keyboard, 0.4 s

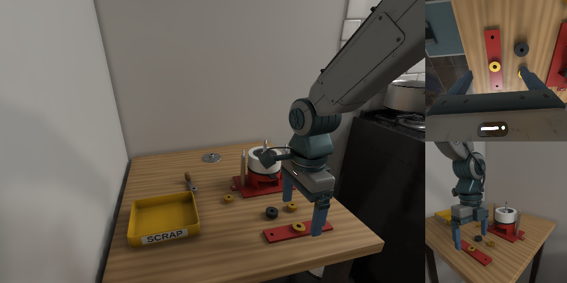R 183 351 386, 1 100 0, -22 1 98, 100. Camera 407, -1 41 91, 100 4 0

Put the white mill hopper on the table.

> a9 r70 w42 z10
